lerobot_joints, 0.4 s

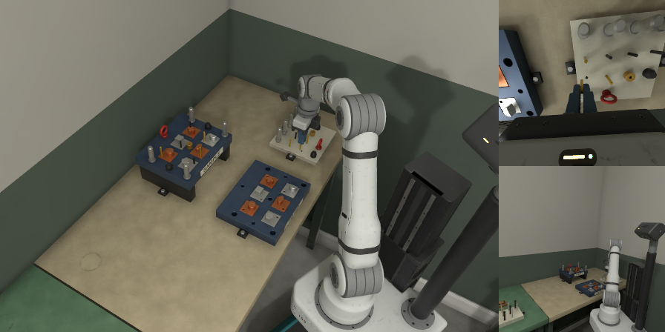R joints 118 25 98 0 57 -50, -194 -471 83, 0 0 -100, -93 -38 0, 5. Torso joints 422. Base. Camera 651 253 1142, -44 -51 -74, -79 61 4
{"j1.pos": 118.3, "j2.pos": 25.3, "j3.pos": 97.8, "j4.pos": 0.0, "j5.pos": 57.1, "j6.pos": -50.4, "grip.pos": 4, "t1.pos": 421.6, "forward.pos": 0.0, "left.pos": 0.0, "turn_left.pos": 0.0}

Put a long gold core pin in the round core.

{"j1.pos": 111.5, "j2.pos": 17.2, "j3.pos": 106.5, "j4.pos": 0.1, "j5.pos": 56.5, "j6.pos": -43.7, "grip.pos": 0, "t1.pos": 421.6, "forward.pos": -0.1, "left.pos": 0.0, "turn_left.pos": 0.0}
